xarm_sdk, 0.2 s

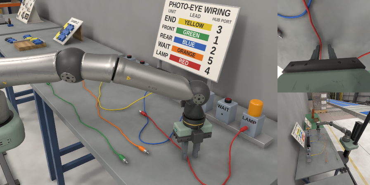R 533 -525 15, 0 0 -100, 93 -38 0, 27. Base. Camera -7 -968 573, 54 72 -44, 80 -60 0
arm.set_servo_cartesian([532.6, -524.9, 14.7, -179.9, 0.0, 67.8])
arm.set_gripper_position(208)
base.move(0.0, 0.0, 0.0)

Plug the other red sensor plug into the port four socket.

arm.set_servo_cartesian([532.6, -524.9, 16.7, -180.0, 0.1, 67.9])
base.move(0.0, 0.1, 0.0)
